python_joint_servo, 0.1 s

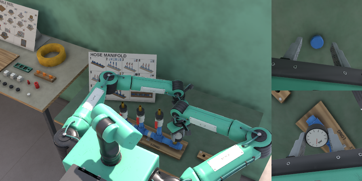R joints 104 37 -102 122 -83 81 23, 460 -114 133, 0 0 -100, -87 50 0, 48. L joints 92 10 -102 72 -92 68 -151, 697 -40 55, 18 -12 -98, -57 -82 -1, 65. Torso joints 545. Base. Camera -440 -440 1443, 59 37 -71, 49 -87 -5
right.servo_j([1.811, 0.645, -1.785, 2.132, -1.451, 1.411, 0.405])
right.gripper.move(0.048)
left.servo_j([1.598, 0.167, -1.788, 1.264, -1.597, 1.187, -2.634])
left.gripper.move(0.065)
torso.move(0.545)
base.move(0.000, 0.000, 0.000)

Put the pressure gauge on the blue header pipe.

right.servo_j([1.800, 0.619, -1.787, 2.110, -1.458, 1.406, 0.409])
right.gripper.move(0.038)
left.servo_j([1.598, 0.167, -1.788, 1.263, -1.597, 1.186, -2.635])
